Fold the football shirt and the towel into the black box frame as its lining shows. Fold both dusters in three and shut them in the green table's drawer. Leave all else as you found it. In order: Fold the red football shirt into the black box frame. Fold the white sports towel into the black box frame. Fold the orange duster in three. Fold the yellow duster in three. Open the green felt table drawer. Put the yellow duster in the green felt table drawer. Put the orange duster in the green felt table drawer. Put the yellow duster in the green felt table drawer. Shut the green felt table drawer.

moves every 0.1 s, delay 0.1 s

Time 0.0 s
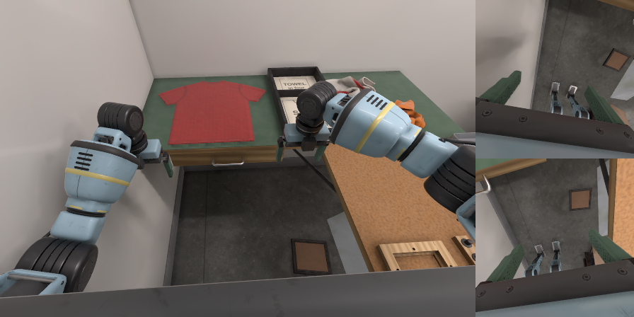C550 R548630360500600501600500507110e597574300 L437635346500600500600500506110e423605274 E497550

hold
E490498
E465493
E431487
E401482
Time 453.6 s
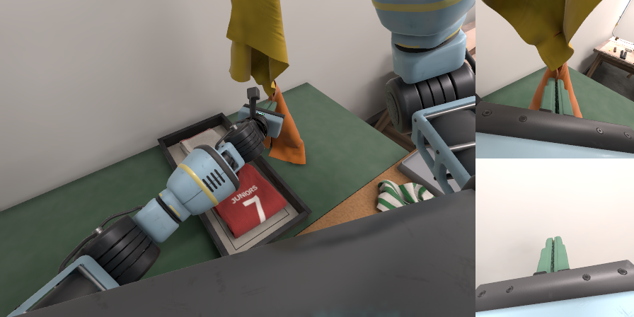C552 R510496373445510583583500555002e580559322 L528601379540521589591500459003e454594273 E485552

R503519502
hold
hold
R499500500
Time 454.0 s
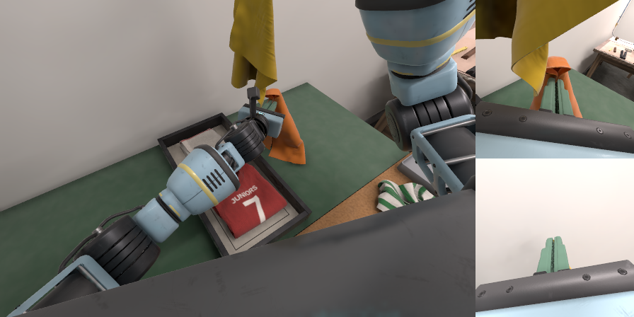C552 R511502374445510583583500555002e581563321 L528601379540521589591500459003e454594273 E485552

hold
hold
hold
hold
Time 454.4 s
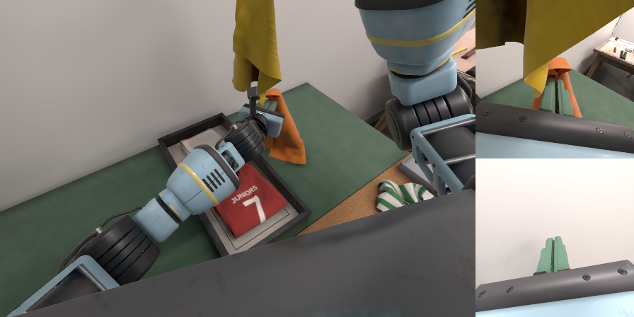C552 R511502374445511583583500555002e581563321 L528601379540521589591500459003e454594273 E485552

hold
L501494500502500499514
L501489500503500499531
L501492500502500499500
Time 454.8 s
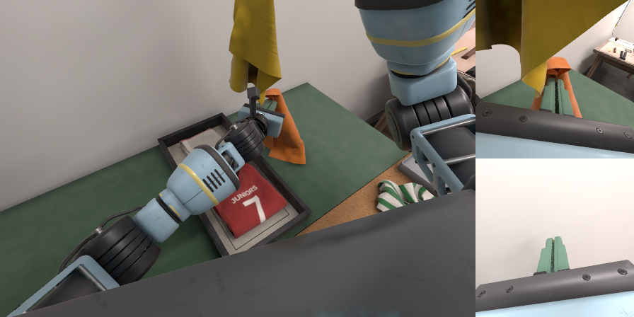C552 R511502374445511583583500555002e581563321 L528600379540519590591500459009e454595273 E485552

L500497500501500499534
L500500500
L499499499500499500508
L496496492
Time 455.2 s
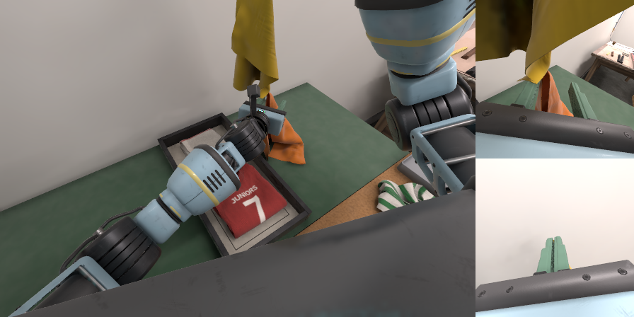C552 R511502374445511583583500555002e581563321 L528598379540518590591500459053e454595273 E485552

L493491484500500500504
L491489481
L492488481500500500503
L492489481
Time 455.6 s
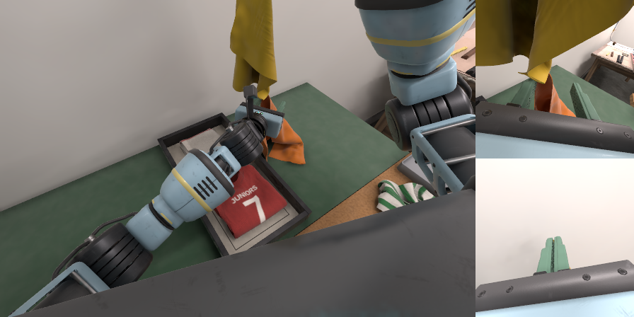C552 R511502374445510583583500555002e581563321 L525594373540518590592500460060e448599270 E485552

L493490482
L495494489
hold
hold
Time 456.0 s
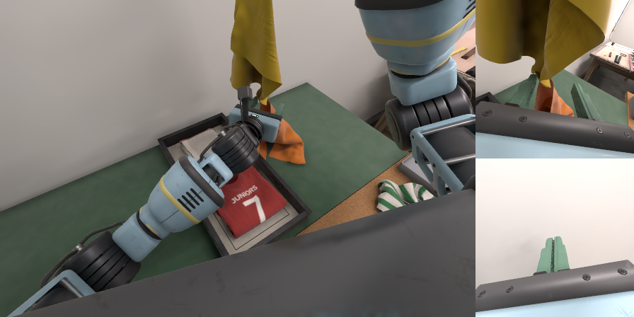C552 R511502374445511583583500555002e581563321 L523591367540518590592500460060e444601268 E485552

hold
hold
hold
hold
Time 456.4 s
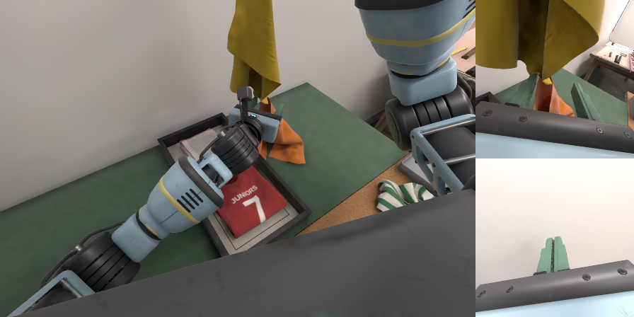C552 R511502374445511583583500555002e581563321 L523591367540518590592500460060e444601268 E485552

hold
hold
hold
hold
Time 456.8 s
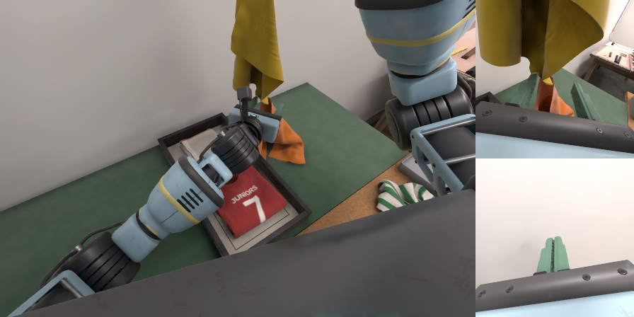C552 R511502374445511583583500555002e581563321 L523591367540518590592500460060e444601268 E485552

hold
hold
hold
hold
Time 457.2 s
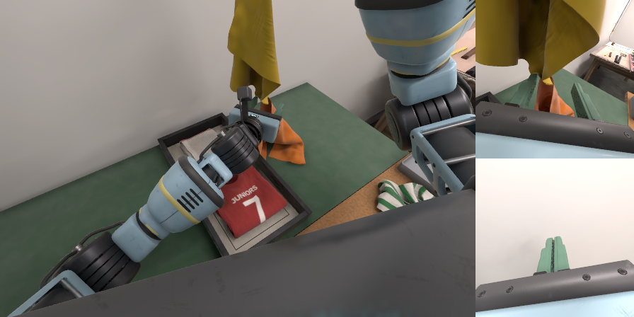C552 R511502374445511583583500555002e581563321 L523591367540518590592500460060e444601268 E485552

hold
hold
hold
hold
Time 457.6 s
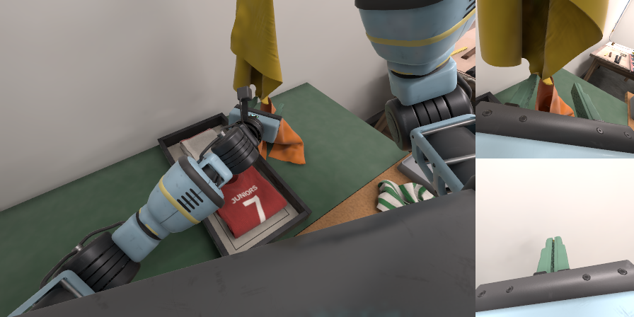C552 R511502374445511583583500555002e581563321 L523591367540518590592500460060e444601268 E485552

hold
hold
hold
hold
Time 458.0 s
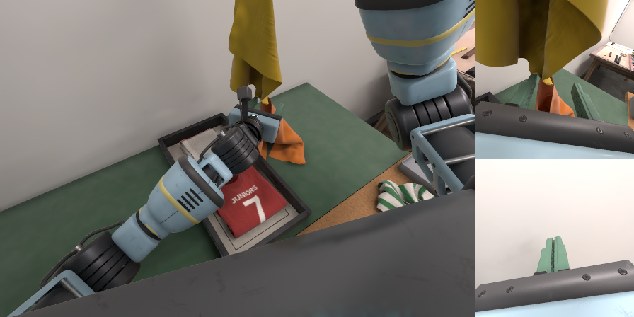C552 R511502374445511583583500555002e581563321 L523591367540518590592500460060e444601268 E485552

hold
hold
hold
hold
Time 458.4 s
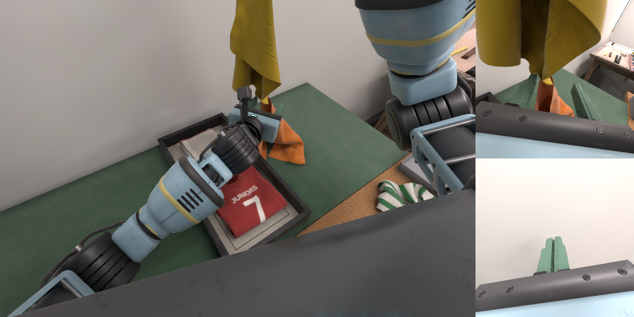C552 R511502374445511583583500555002e581563321 L523591367540518590592500460060e444601268 E485552

hold
hold
hold
hold
hold
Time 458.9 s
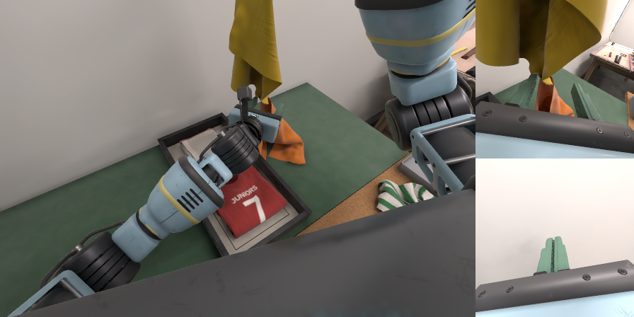C552 R511502374445511583583500555002e581563321 L523591367540518590592500460060e444601268 E485552

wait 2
L501501508
L503502515e504490509
L503503518
L503503518
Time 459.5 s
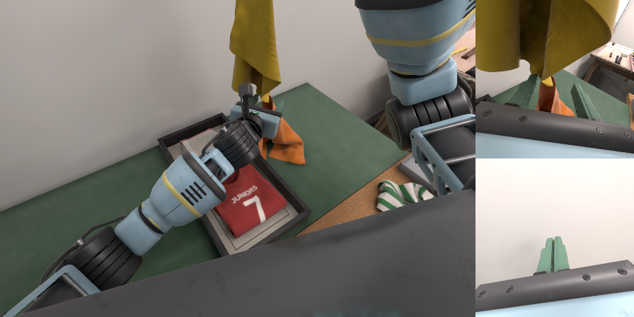C552 R511502374445511583583500555002e581563321 L524592372540518590592500460060e446598271 E485552

L503503518
L502503516
L501502510
hold
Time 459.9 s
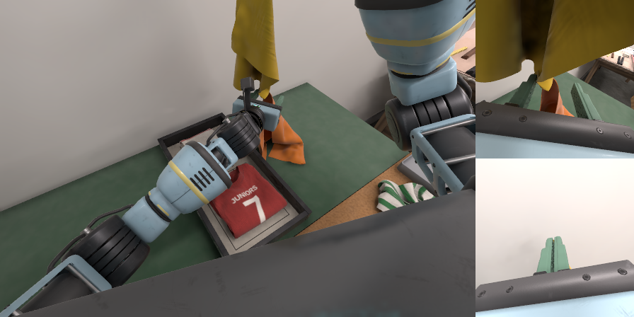C552 R511502374445511583583500555002e581563321 L525593379540518590592500460060e450594274 E485552

hold
hold
hold
L500500500500500500494
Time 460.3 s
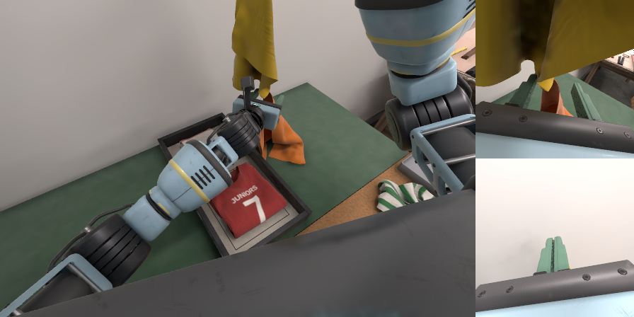C552 R511502374445511583583500555002e581563321 L525593379540518590592500460060e450594274 E485552

hold
hold
L500500500500500500496
hold
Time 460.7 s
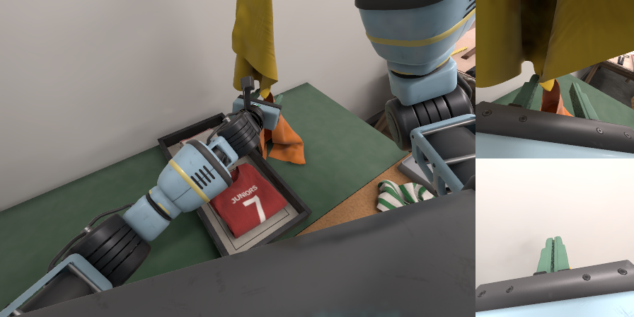C552 R511502374445511583583500555002e581563321 L525593379540518590592500460050e450594274 E485552

L500500500500500500494
hold
L500500500500500500496
hold
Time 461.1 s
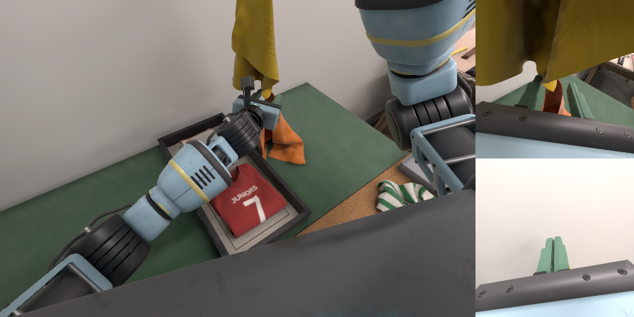C552 R511502374445511583583500555002e581563321 L525593379540518590592500460040e450594274 E485552

L500500500500500500494
hold
L500500500500500500496
hold
